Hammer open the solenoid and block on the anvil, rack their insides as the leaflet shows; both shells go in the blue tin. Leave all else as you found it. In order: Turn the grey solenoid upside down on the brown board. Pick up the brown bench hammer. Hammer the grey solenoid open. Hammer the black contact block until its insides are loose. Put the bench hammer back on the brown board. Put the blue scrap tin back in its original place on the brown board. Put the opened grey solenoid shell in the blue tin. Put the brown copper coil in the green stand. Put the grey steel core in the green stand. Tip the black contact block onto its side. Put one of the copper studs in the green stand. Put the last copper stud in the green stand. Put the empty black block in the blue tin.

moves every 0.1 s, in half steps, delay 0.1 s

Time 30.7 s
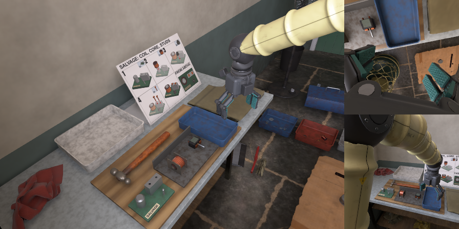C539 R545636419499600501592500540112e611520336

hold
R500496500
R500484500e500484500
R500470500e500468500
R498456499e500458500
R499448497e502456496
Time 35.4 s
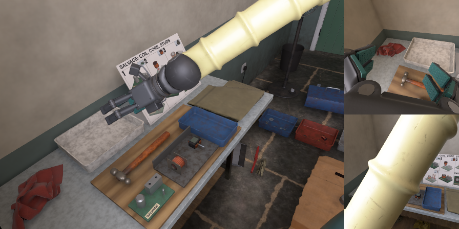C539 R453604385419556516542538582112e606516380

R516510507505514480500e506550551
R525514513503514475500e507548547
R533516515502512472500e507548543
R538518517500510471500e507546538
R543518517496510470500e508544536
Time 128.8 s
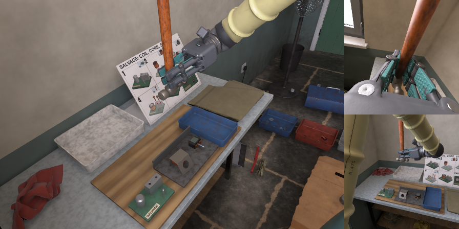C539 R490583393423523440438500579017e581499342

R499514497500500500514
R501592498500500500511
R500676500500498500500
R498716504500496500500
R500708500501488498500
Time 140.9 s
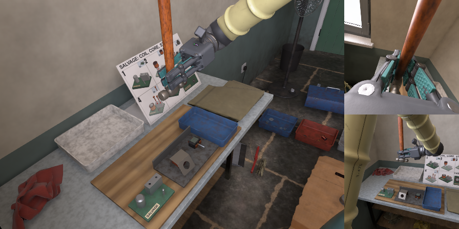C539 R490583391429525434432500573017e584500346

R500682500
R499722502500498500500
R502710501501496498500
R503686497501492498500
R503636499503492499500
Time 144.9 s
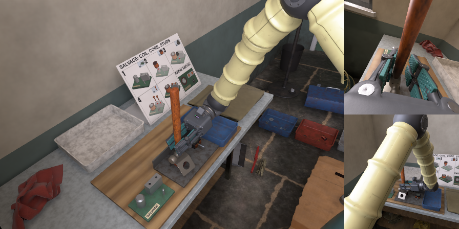C539 R490649392431525433430500572030e564531377

hold
R500500500500500500470
hold
hold
hold
hold
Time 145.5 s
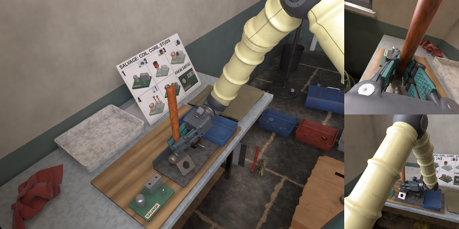C539 R490648392431525433430500572017e564531377

hold
R498460499
R498412499500502500500
R498356499502506501500
R498318499499512502500
R499300502499516502500e575394396
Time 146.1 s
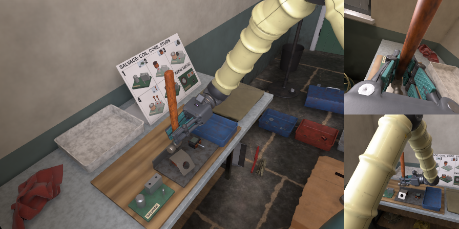C539 R490631392429525434432500573017e569520368

R500306500498516504500
R498340499498514504500
R498386499498510504500
R497440501497506503500
R499480502
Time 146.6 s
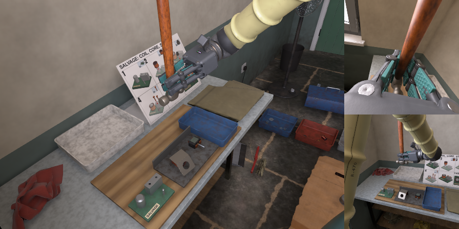C539 R490585391421524444443500582017e585498342

hold
hold
hold
hold
R500590500500500500514
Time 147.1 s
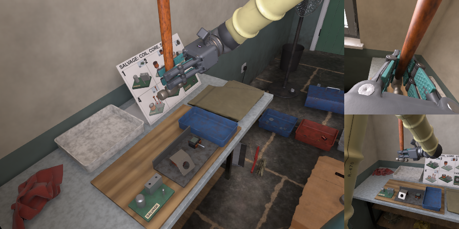C539 R490583392420523445443501582017e586497342

R500680500501498498511
R498718504500496500500
R501706503500490500500
R506688496503484497500
R503646497504484495500
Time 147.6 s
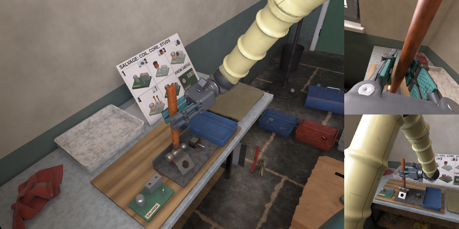C539 R490625392422523441440500580029e573515365

R503598499502484496500
R503548499
R503514499
R501500498501500498500
hold
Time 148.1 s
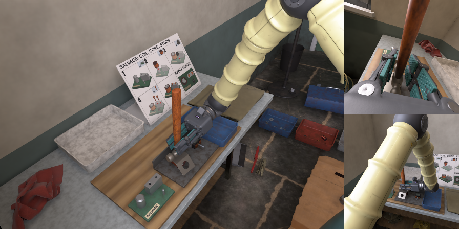C539 R490648392429524434432500573029e564531377

hold
hold
R501498498500500500471
hold
R500500500
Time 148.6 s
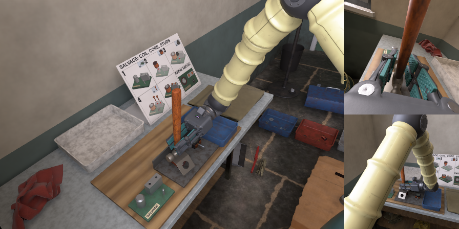C539 R491648392430525434431501573025e564531377

hold
hold
hold
R499460502
R497410501
R499352497502504501500
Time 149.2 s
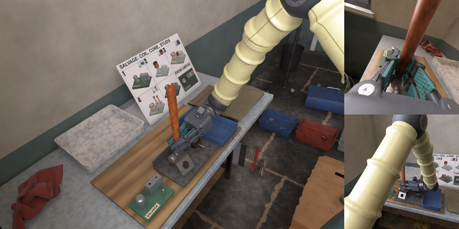C539 R491648392430525433431501573017e565529376

R497312497501510503500
R497296501498512504500
R498304499497510503500
R497344501497508503500
R497392501498506504500e543462454
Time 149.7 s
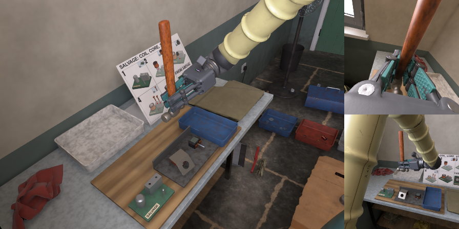C539 R490603392425525439437500578017e579503350

R497446501498504504500
hold
hold
hold
R500592500500498500515
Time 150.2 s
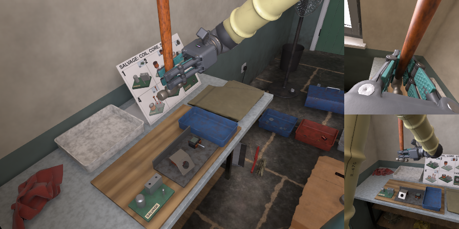C539 R490583392422523442440500580017e585498343

R500684500500498500511
R498722504498498499500
R502710501501492498500
R504688495503488497500
R503642499504486495500
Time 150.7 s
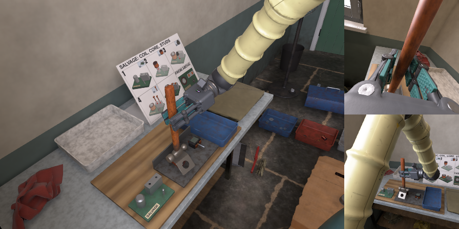C539 R490626392424522439437500578028e572517366

R502592501504486495500
R503544499
R502512496501498498500
hold
hold
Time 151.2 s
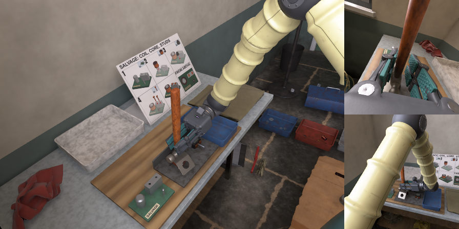C539 R490648392430525433430500572028e563532377

hold
hold
R500500500500500500471
hold
hold
hold
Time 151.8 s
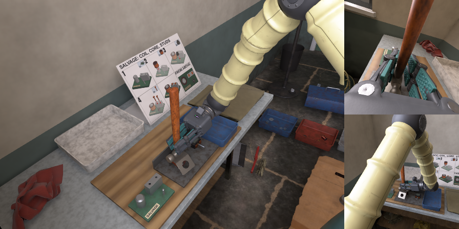C539 R490648392431525433430500572023e563532377

hold
hold
R498462499
R497412501500502500500
R500352500502504501500
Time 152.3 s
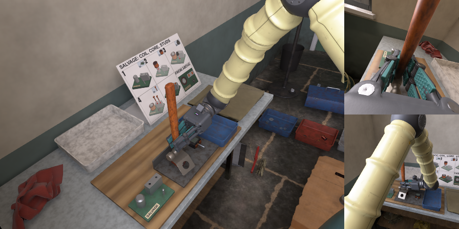C539 R490646392430525433431501572017e564530375

R501312498499506502500
R500296500498508504500
R497306501498508504500
R499346502497506503500
R500392500497504503500
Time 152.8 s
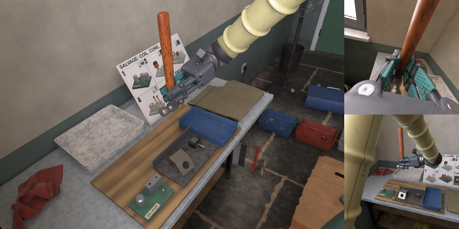C539 R490593392426525438436500577017e578504350

R499446502
R499482502
hold
hold
R501592498500500500515e479530547
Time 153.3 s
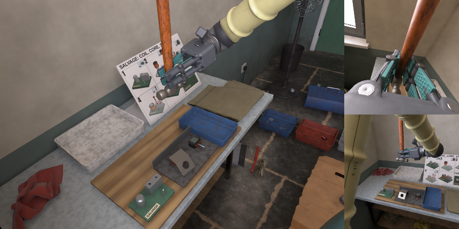C539 R490583392425523438437501577017e583499344

R500684500500500500511e452566592
R498726504498498499500e436592612
R499710502501494498500e434600606
R502688495503492497500
R502642495504494495500
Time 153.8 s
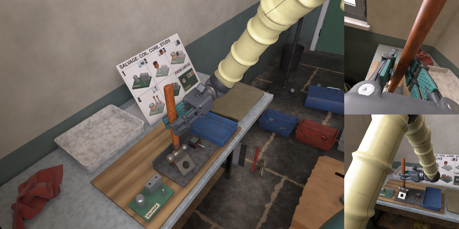C539 R490626393426523436435501576029e571518366

R501594498503494497500
R501542498503496497500
R501512498
hold
R498500499
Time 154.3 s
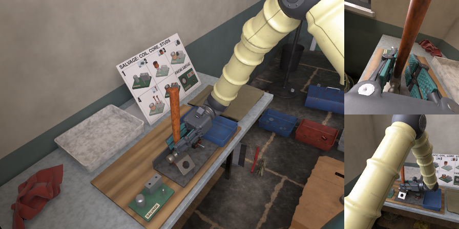C539 R490648392430525433431500573029e563531377

hold
hold
R500500500500500500471
hold
hold
hold
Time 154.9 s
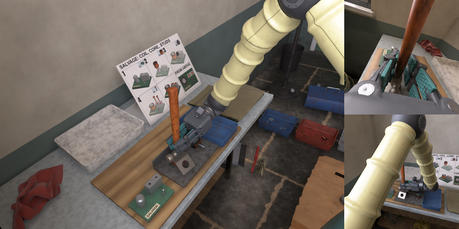C539 R490648392430525434431500573023e563531376

R498502499
hold
hold
R498460499
R498412499
R500352500502504501500
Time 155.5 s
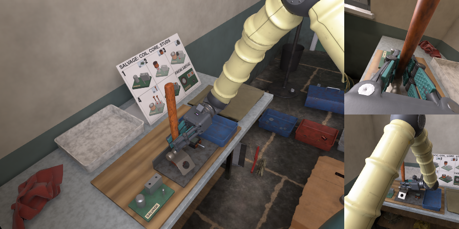C539 R490646392430525434432501573017e564529375

R500312500498506504500
R500294500498506504500
R500304500498506504500
R499344502497506503500
R499394502497504503500
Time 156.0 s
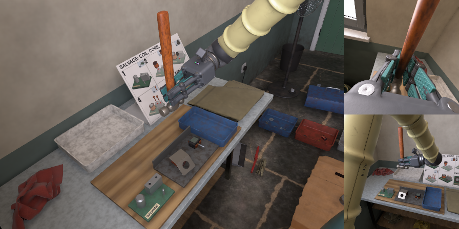C539 R490593392426525438436500577017e578504350

R499446502
R499482502
hold
hold
R501592498500500500515
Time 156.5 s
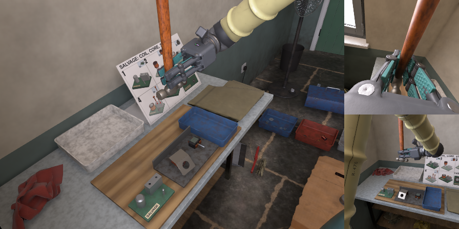C539 R490583392425523438437501577017e583499344

R501684498500500500511
R498726504
R499712502501496498500
R502690495503492497500
R500640496504492495500e456584568
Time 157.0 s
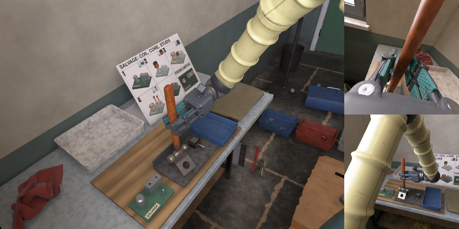C539 R490631392426523436435501576029e570517365

R501594498504492495500e470558541
R503542499
R502512496
hold
hold
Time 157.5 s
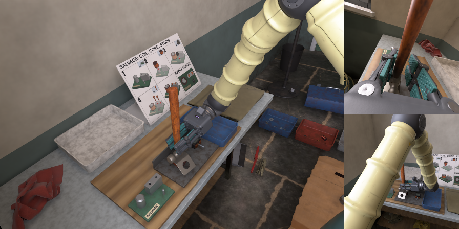C539 R490648392430525434431500573029e563531376

R498500499500500500471
R498500499
hold
hold
hold
hold
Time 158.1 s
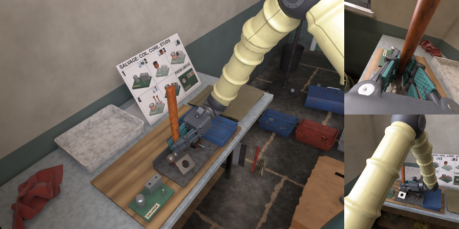C539 R490648392430525434431500573017e563531376

R499460502
R499412502500502500500
R498352499502504501500
R498310499499506502500
R497294503499506502500
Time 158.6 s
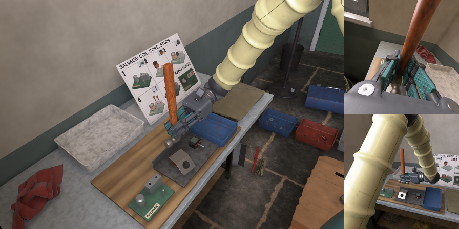C539 R490625392428526436433500575017e568520367

R496304505499506502500
R497344503498506504500
R499392502
R499446502497502503500
R498482504
